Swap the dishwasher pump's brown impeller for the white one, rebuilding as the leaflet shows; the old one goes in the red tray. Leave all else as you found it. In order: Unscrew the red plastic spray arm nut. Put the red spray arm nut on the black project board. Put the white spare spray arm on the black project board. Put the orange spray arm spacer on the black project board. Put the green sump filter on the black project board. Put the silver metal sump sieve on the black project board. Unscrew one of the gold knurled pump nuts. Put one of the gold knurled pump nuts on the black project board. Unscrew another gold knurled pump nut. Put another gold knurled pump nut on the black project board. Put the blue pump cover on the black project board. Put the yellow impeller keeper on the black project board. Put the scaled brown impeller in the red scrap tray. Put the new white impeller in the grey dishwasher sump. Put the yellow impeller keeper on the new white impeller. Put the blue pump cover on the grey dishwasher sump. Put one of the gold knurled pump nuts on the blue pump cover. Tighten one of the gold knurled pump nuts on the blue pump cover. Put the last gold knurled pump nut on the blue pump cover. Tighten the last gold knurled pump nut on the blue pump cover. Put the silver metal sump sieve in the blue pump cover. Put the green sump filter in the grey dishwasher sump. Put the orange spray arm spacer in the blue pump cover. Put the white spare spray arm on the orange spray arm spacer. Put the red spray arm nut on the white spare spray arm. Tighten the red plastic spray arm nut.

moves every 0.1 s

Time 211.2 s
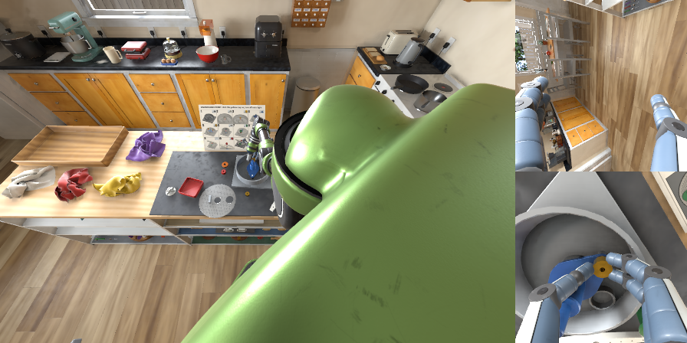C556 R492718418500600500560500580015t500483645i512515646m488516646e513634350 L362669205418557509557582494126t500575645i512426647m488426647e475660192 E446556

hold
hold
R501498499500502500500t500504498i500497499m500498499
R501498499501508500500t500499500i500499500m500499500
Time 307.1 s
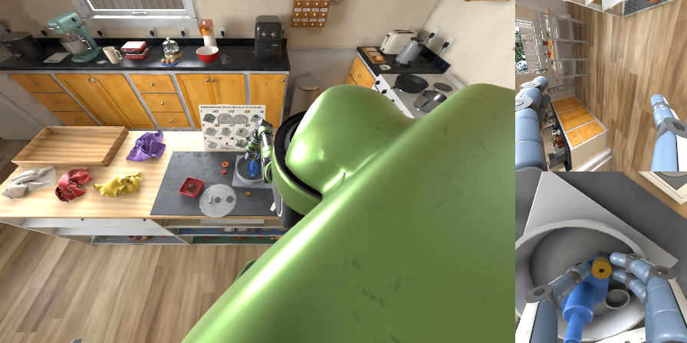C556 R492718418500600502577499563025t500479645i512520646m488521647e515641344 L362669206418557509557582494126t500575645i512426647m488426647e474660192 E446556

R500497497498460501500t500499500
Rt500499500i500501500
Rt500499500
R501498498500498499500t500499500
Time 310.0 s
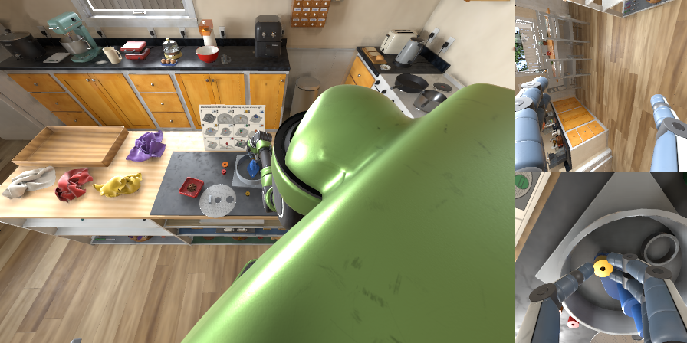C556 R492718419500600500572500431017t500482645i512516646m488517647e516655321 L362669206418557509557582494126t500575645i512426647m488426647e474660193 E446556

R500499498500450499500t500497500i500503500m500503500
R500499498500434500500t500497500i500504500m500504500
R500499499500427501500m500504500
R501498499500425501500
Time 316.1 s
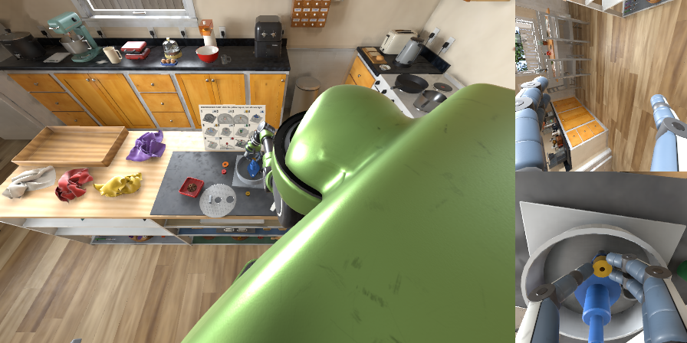C556 R492718418501600499599499516016t500483645i512515646m488516646e516647335 L362669206418557509557582494126t500575645i512426647m488426647e475660193 E446556

R500498499501574500500m500495498
R500498500501570501500
R499497500502550501500
R499497499502528501500
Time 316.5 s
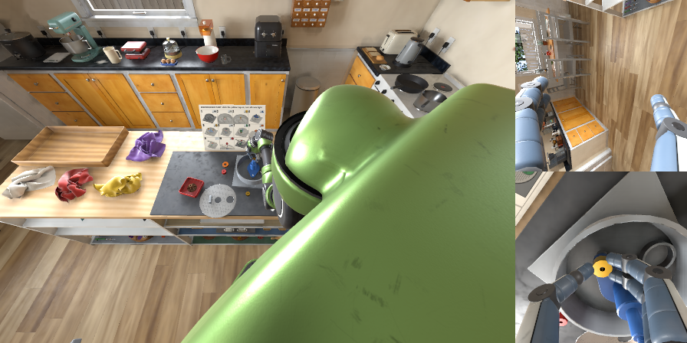C556 R492718419500600499576499434015t500483645i512515646m488516646e516654322 L362669206418557509557582494126t500575645i512426647m488426647e475660192 E446556

hold
R500498499
hold
hold
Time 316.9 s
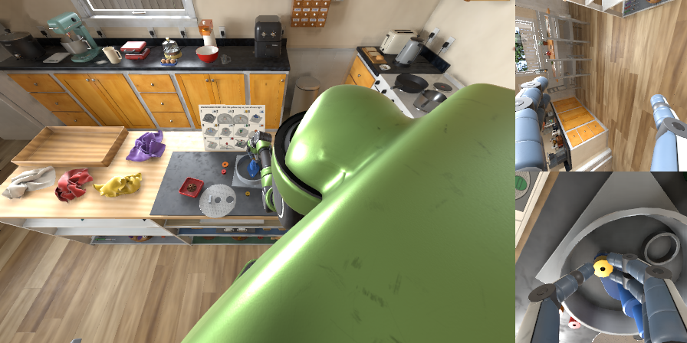C556 R492718419499600500569500428015t500483645i512516646m488516646e516655320 L362669206418557509557582494126t500575645i512426647m488426647e474660192 E446556

R500498499500498499500t500504499i500497499m500497499
R500498499500492499500t500499500i500499500m500499500
R500498498500473499500t500498500i500501500m500501500
R500499498500451500500t500497500i500502500m500503500
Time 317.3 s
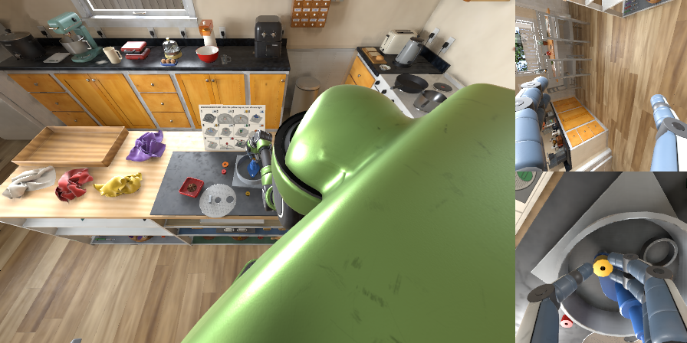C556 R492718419501600500580499440019t500481645i512517647m488517646e516654322 L362669206418557509557582494126t500575645i512426647m488426647e474660193 E446556

R501499498500435500500t500497500i500503500m500504500
R500499499500427501500m500503500
R500498499500425501500m500501500
R500498498499425501500t500499500i500502500m500501500
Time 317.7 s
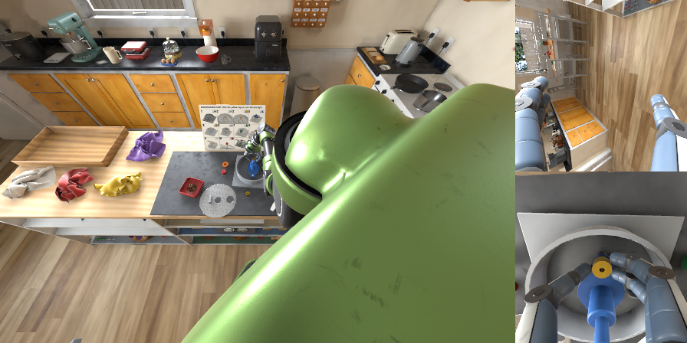C556 R492718419502600501600498505024t500479645i512520647m488520646e516648334 L362669206418557509557582494126t500575645i512426647m488426647e474660193 E446556

R500498497499425501500t500499500
R500497497498429501500t500499500m500501500
R500497497498448501500i500501500
Rt500499500m500501500
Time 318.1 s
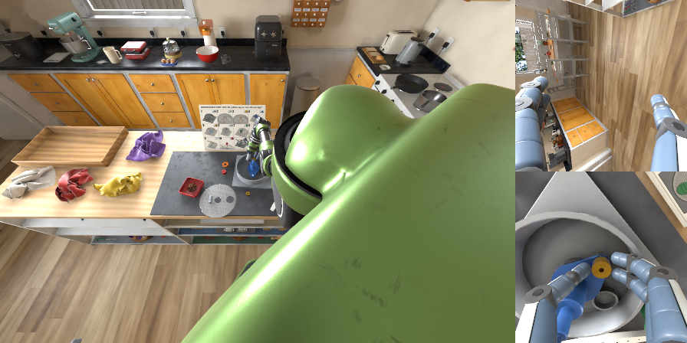C556 R492718418500600501564500577026t500478645i512521647m488521646e513636349 L362669206418557509557582494126t500575645i512426647m488426647e475660192 E446556

R500498497499489500500
hold
hold
R501499498
Rt500504500i500495500m500496500
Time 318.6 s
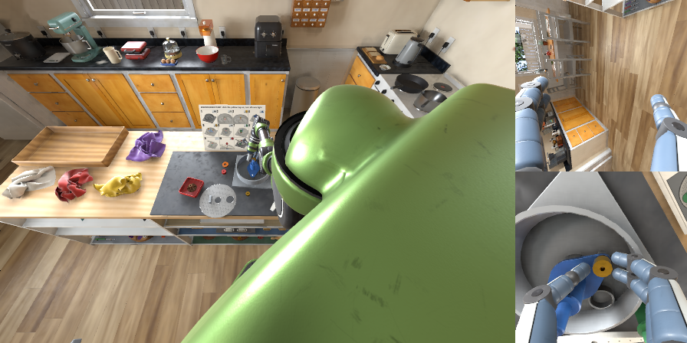C556 R492718418500600500559500581027t500477645i512522647m488522646e513634351 L362669206418557509557582494126t500575645i512426647m488426647e475660193 E446556

R501499499500501500500
R500499499500503500500i500495500m500496500
R500498499500505500500t500504501i500495500m500496501
R500498498500505500500t500499500m500496500
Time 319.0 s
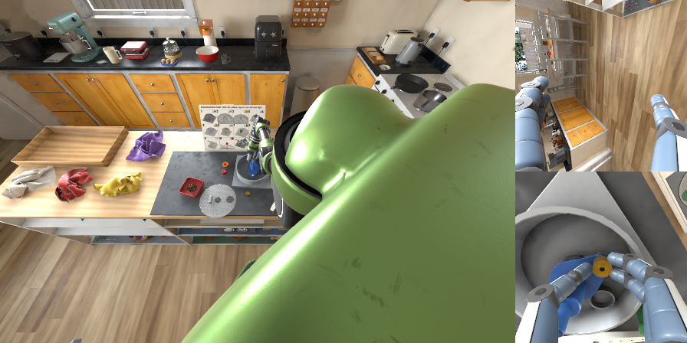C556 R492718418500600500561500579019t500481645i512516647m488518647e513634351 L362669206418557509557582494126t500575645i512426647m488426647e475660192 E446556

R500499498500504500500t500501500i500499500m500499500
R500499498500516500500t500504498i500497498m500497498
R500499499501537500500t500508497i500494497m500494497
R500499499501556500500t500509497i500493497m500493497
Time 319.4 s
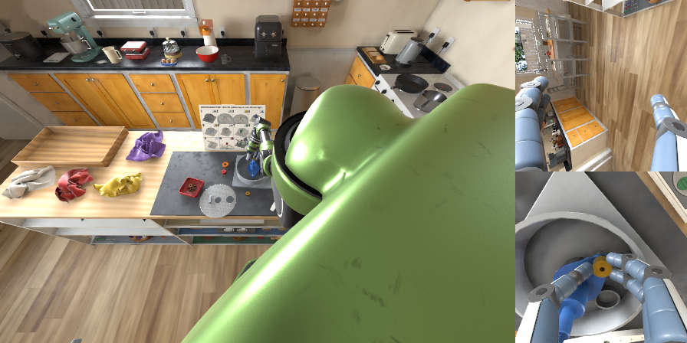C556 R492718418500600500574500567016t500482645i512515646m488517646e514637347 L362669205418557509557582494126t500575645i512426647m488426647e475660192 E446556

R500499499501568500500m500493498
R500498499500572500500
R500498499500574501500
R499498499500574501500
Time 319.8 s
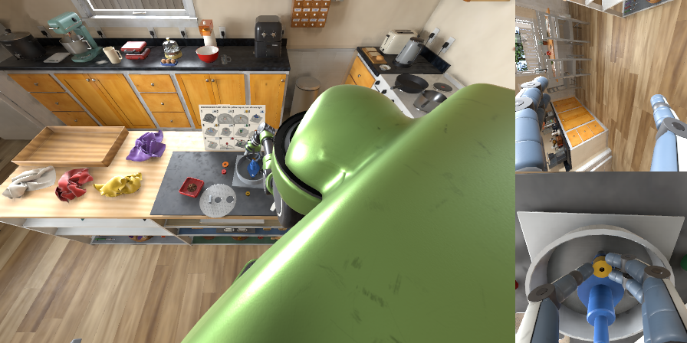C556 R492718419501600499600499496015t500482645i512514646m488516646e516648333 L362669206418557509557582494126t500575645i512426647m488426647e475660193 E446556

R499498499501574501500
R499498499502561501500
R499498499502539501500
hold
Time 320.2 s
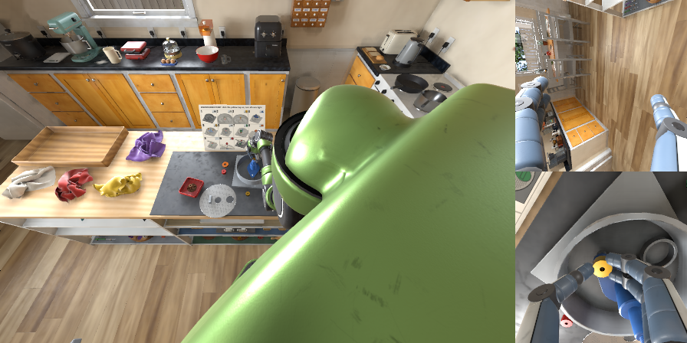C556 R492718419500600499573500431015t500483645i512514646m488516646e516654321 L362669206418557509557582494126t500575645i512426647m488426647e474660193 E446556

hold
hold
hold
R499498499500498499500t500505498i500495498m500495498
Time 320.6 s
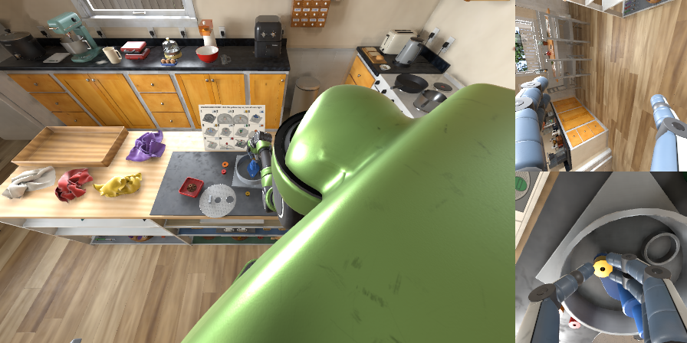C556 R492718419499600500569500427015t500483645i512515646m488516646e516655320 L362669206418557509557582494126t500575645i512426647m488426647e474660192 E446556

R499498498500492499500t500502499i500498499m500498499
R500499498500472499500t500499500i500501500m500501500
R500499498500450499500t500498500i500502500m500502500
R500499498500434500500t500497500i500503500m500503500
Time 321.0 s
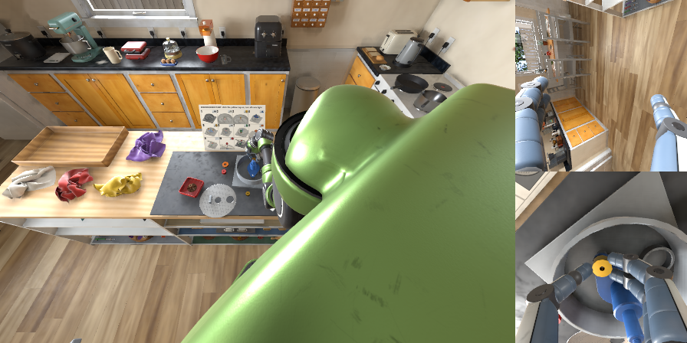C556 R492718419501600500589499454020t500481645i512518646m488518646e516653324 L362669206418557509557582494126t500575645i512426647m488426647e474660193 E446556

R500498498500427501500t500497500m500503500
R500498499500425501500
R500498499500424501500t500499500
R500498498499424501500i500502500m500502500
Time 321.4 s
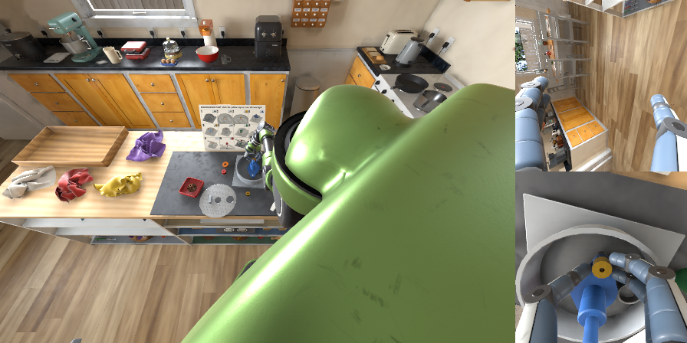C556 R492718418501600501593499536024t500478645i512519646m488520646e516645338 L362669206418557509557582494126t500575645i512426647m488426647e474660192 E446556

R500497497498428501500t500499500
R500497497498448500500i500502500
hold
R501498497499489500500i500501500
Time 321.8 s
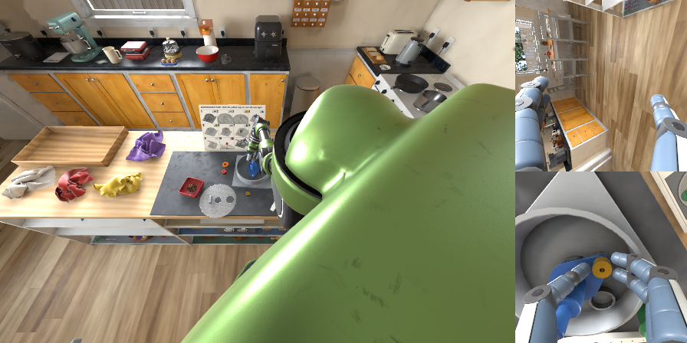C556 R492718418500600500560500580027t500478645i512521646m488522646e513634350 L362669205418557509557582494126t500575645i512426647m488426647e475660192 E446556

hold
R501498498
hold
R500498499500501500500t500504500i500495500m500495500
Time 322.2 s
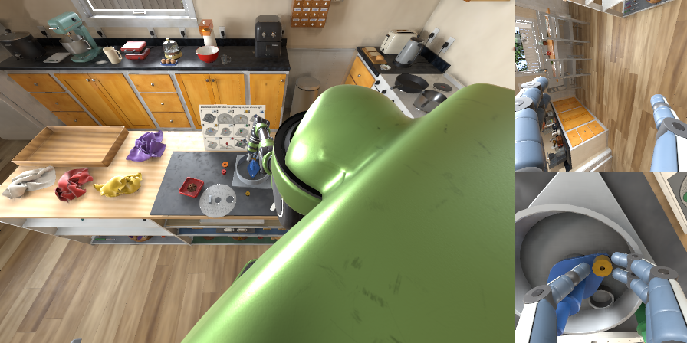C556 R492718418500600500559500581027t500478645i512521646m488522646e513634351 L362669206418557509557582494126t500575645i512426647m488426647e475660193 E446556

R500499499500502500500
R500499499500503500500
R500499498500504500500t500504500i500495500m500495500
R500499498500505500500t500499500i500499500m500499500
